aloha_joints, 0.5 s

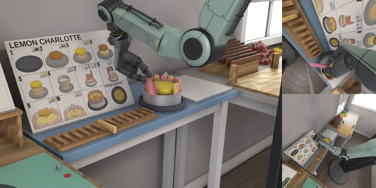R joints 55 18 90 -29 -107 -25, 242 -435 137, -76 19 -62, 36 -67 -65, 0, tips 19 41 149, 23 66 150, 8 54 76, -13 52 68. Torso joints 777. Base. Camera 589 749 486, -26 -91 -32, -96 27 2
[0.967, 0.316, 1.570, -0.512, -1.868, -0.442, 0.00, 0.019, 0.041, 0.149, 0.023, 0.066, 0.150, 0.008, 0.054, 0.076, -0.013, 0.052, 0.068, 0.777, 0.000, 0.000, 0.000]

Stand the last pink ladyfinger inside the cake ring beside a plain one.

[0.907, 0.199, 1.679, -0.980, -1.750, -0.139, 0.00, 0.020, 0.052, 0.146, 0.024, 0.056, 0.146, 0.008, 0.054, 0.077, -0.013, 0.051, 0.069, 0.777, 0.000, 0.000, 0.000]
